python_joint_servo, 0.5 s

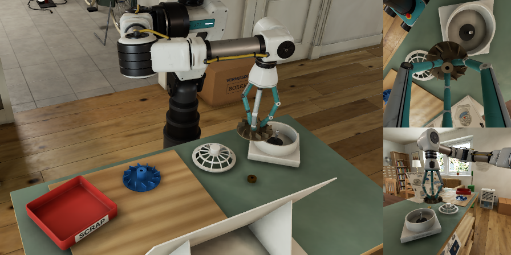R joints 108 22 -89 101 -79 93 -118, 456 37 132, 1 1 -100, 95 30 1, 21, tips 0 -16 199, 15 9 199, -14 9 199. Torso joints 258. Camera 1292 -591 826, -73 36 -58, 40 91 6
arm.servo_j([1.888, 0.387, -1.547, 1.765, -1.386, 1.625, -2.059])
arm.gripper.move(0.021)
arm.move_thumb(0.000, -0.016, 0.199)
arm.move_index(0.015, 0.009, 0.199)
arm.move_middle(-0.014, 0.009, 0.199)
torso.move(0.258)

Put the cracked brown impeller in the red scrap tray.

arm.servo_j([1.895, 0.713, -1.575, 1.888, -1.392, 1.650, -1.956])
arm.gripper.move(0.006)
arm.move_thumb(0.000, 0.001, 0.194)
arm.move_index(-0.004, -0.004, 0.191)
arm.move_middle(0.006, -0.006, 0.191)
